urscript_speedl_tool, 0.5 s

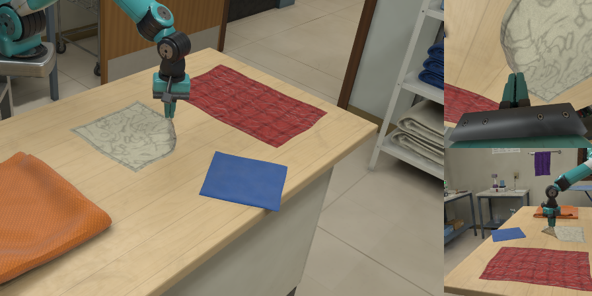R -56 746 1282, 0 100 1, -99 0 -14, 1. Camera 823, 7 55 83, 99 -12 0

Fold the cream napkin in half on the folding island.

speedl(in_tool([0.030, 0.187, -0.073, 0.01, 0.01, -0.44]), a=5)
rq_move(255)
